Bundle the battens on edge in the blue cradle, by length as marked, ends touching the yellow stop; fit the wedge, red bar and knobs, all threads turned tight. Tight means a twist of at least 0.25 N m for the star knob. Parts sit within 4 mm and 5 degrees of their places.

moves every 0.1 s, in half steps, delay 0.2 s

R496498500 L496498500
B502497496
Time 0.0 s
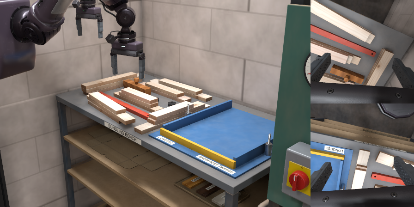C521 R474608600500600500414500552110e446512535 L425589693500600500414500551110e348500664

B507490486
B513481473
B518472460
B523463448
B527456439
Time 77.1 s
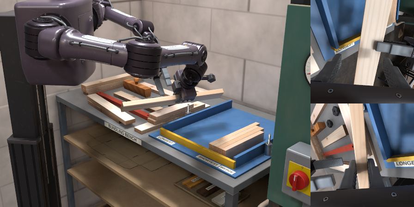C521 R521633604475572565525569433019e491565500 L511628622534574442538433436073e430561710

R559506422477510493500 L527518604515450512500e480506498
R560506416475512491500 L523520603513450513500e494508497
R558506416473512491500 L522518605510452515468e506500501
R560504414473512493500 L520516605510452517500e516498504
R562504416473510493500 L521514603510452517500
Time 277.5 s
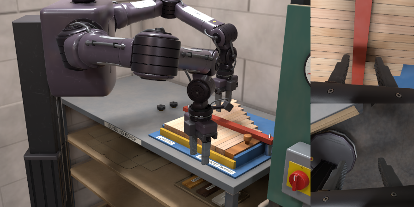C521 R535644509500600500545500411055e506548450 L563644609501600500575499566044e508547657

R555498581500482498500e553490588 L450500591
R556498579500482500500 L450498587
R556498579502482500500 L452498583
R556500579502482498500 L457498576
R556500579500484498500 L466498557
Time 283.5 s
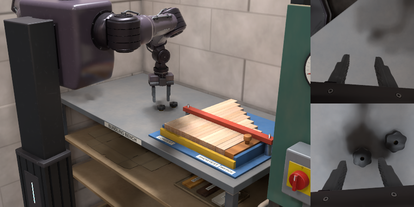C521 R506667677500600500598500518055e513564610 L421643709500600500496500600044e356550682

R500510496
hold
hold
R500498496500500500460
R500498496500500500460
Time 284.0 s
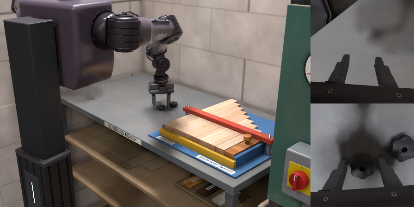C521 R506672677500600500598500518055e511567611 L421643709500600500496500600044e356550682

R499498494500500500460
hold
R500498496500500500460
R500498496500500500490
R500488496500500500490
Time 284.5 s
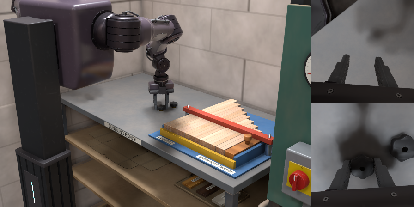C521 R506672677500600500598500518040e511567611 L421643709500600500496500600044e356550682

R500468496500500500490
R500442496
R500416496
R505402491
R514400481500498500500
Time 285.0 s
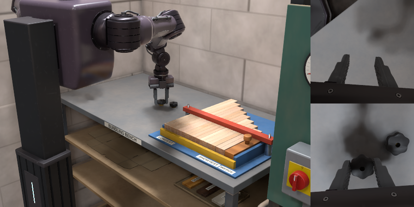C521 R506660678500600500598500518040e515559609 L421643709500600500496500600044e356550682

R532420465500492500500
R557456444498488500500
R572484428498484502500
R579496424500482502500
R579498424500484500500
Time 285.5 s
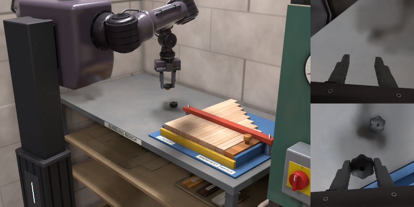C521 R517643667500600500596500527040e529546597 L421643709500600500496500600044e356550682

R577498424500484500500
R577498426500482500500e537484438 L506498497500498500511
R577500426500482500500e531484441 L527498495500496500500
R579500426500484500500e529492439 L553498494500494500500
R581500425500484500500e529508437 L577498493500492500500
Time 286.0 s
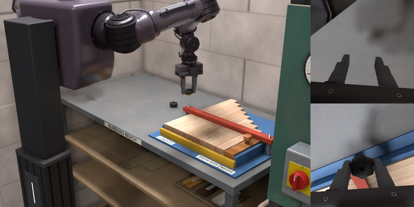C521 R539643647500600500590500543040e542542578 L423643709500600500494500600044e358550683

R581500423498484500500e525510436 L592498490502490500500
R579500424500484500500e519506442 L598498489502488500500
R577498426500482500500e517512441 L598498489500488500500
R575496426500482500500e512512447 L598498489500488500500
R577498426500484498500e507506453 L598498491500488500500
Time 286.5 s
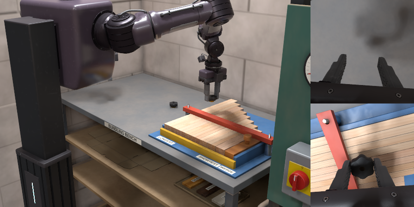C521 R562644627499600500582500557040e549543559 L449643708500600500485500599055e381548689

R577498426500484498500e507512456 L598498491500488498500
R577498426498484500500e506518464 L598498491500488498500
R575498426498482500500e503510474 L598498491500486500500
R574498430500482500500 L596498491500488500500
R572496432500484500500 L589498492502490500500
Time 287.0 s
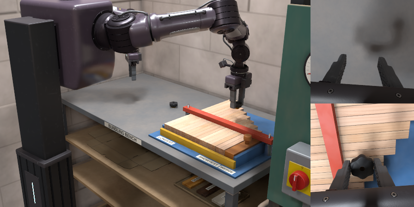C521 R584644606500600500572500569040e551546545 L477643706500600499472500596055e409550687

R559496440500486498500 L573500494502490498500
R541496456500490498500 L553498496500492498500
R523496474498494500500 L528498497
R507496491 L508498499
hold
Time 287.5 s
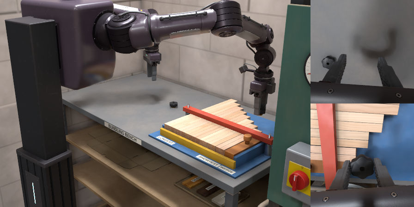C521 R600644592499600500564500577040e551547542 L496643704500600500465500594055e428553679

R494498499500500498500
hold
hold
hold
hold
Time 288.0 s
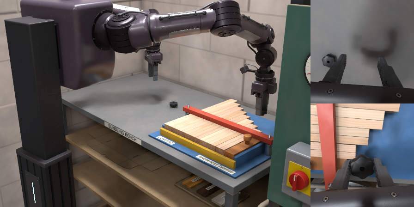C521 R600644592500600500563500577040e551547542 L496643704500600500465500594055e429553679

R494496501 L494500501
L492500501500498500500
hold
hold
hold
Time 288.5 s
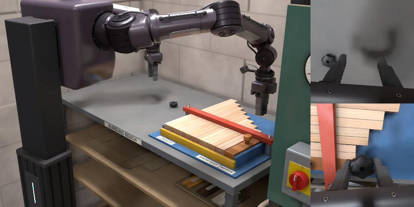C521 R600644593500600500563500577040e551547542 L496643705500600500464500593055e428553679

B500499496
B499497482
B499495464
R499498494502500500500 B499493453
B498492452
B498493462
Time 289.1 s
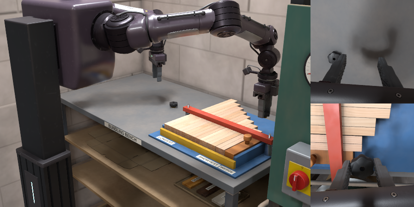C521 R602643578500600499569500572040e549547528 L506644698500600500472500596055e440553676

B499497481
hold
hold
hold
hold
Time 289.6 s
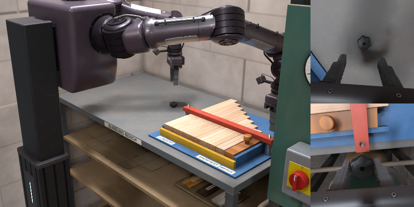C521 R604643559500600501575500566040e547546517 L520643687500600500480500598055e449553673

hold
L499496492
hold
hold
hold
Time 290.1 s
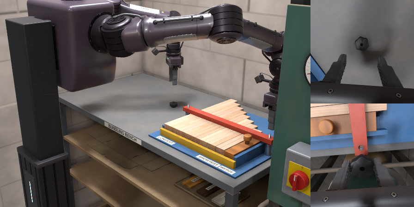C521 R604644559500600500575500566040e547547517 L520643687500600500480500598055e449553673

hold
L496498498
hold
hold
hold
